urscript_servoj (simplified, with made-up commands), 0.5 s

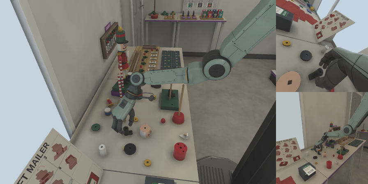R joints 3 23 54 35 -61 -72, 651 80 54, 0 -1 -100, 57 82 -1, 44, tips 20 25 149, 31 88 150, 8 87 150, -13 48 79. Torso joints 841. Base. Camera 443 652 739, 18 -77 -61, -98 -20 -3
servoj([0.0584, 0.4013, 0.9470, 0.6178, -1.0660, -1.2513])
rq_move(159)
set_thumb([0.020, 0.025, 0.149])
set_index([0.031, 0.088, 0.150])
set_middle([0.008, 0.087, 0.150])
set_ring([-0.013, 0.048, 0.079])
set_torso([0.841])
set_base([0.000, 0.000, 0.0000])

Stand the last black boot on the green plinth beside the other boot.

servoj([0.0591, 0.4158, 0.8866, 0.6342, -1.0279, -1.2840])
set_middle([0.008, 0.088, 0.150])
set_ring([-0.013, 0.049, 0.079])
set_base([0.000, 0.000, 0.0001])
